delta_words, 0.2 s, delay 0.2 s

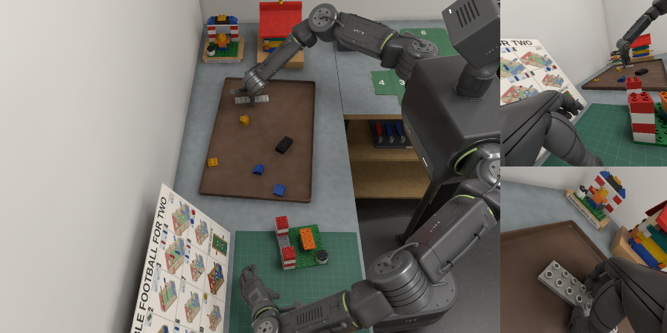R -43 1094 1159, 0 100 0, -4 0 100, 16, tips 14 18 91, 15 58 91, 5 36 59, -8 34 52, -17 33 47. L -9 1027 408, 20 81 55, 66 30 -69, 81, tips 13 10 103, 18 -89 104, 3 -90 105, -11 -90 102, -24 -88 86. Base. Camera 1093, -4 79 61, 100 5 0

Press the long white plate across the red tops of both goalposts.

R up 19 away 1 close 15t501515495i502484493m500500496r500500497l500500497 L right 0t500500500i500500500 B500500500
